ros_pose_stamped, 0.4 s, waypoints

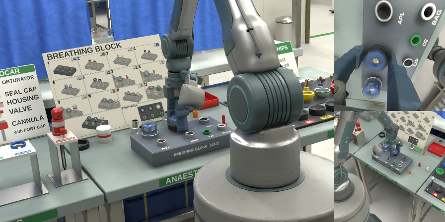R 498 14 65, -1 1 -100, -100 -2 1, 59. Base. Camera -941 559 673, 89 -31 -34, -35 -93 -6
pose: {position: {x: 0.4980, y: 0.0135, z: 0.0654}, orientation: {x: -0.715, y: 0.699, z: 0.005, w: 0.001}}
gripper: {position: 0.0586}
base: {forward: 0.0000, left: 0.0000, turn_left: 0.000}

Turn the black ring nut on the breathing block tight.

pose: {position: {x: 0.5056, y: 0.0346, z: 0.0652}, orientation: {x: -0.391, y: 0.920, z: 0.005, w: -0.002}}
gripper: {position: 0.0529}
base: {forward: 0.0002, left: 0.0001, turn_left: 0.000}
